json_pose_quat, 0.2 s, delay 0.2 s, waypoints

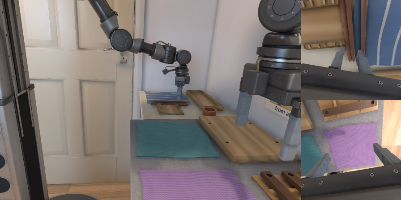R 519 -402 180, 0 0 -100, 0 -100 0, 110. L 575 263 46, 0 0 -100, 37 93 0, 32. Base. Camera 267 -686 335, 15 94 -30, 99 -15 5
{"right": {"position": [0.519, -0.402, 0.180], "rotation": [0.000, 1.000, 0.000, 0.000], "gripper": 0.110}, "left": {"position": [0.575, 0.263, 0.046], "rotation": [0.002, 0.191, 0.982, 0.000], "gripper": 0.032}, "base": [0.000, 0.000, 0.000]}

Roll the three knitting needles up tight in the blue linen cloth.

{"left": {"position": [0.585, 0.261, 0.048], "rotation": [0.001, 0.032, 0.999, -0.001], "gripper": 0.033}, "base": [0.000, 0.000, -0.001]}
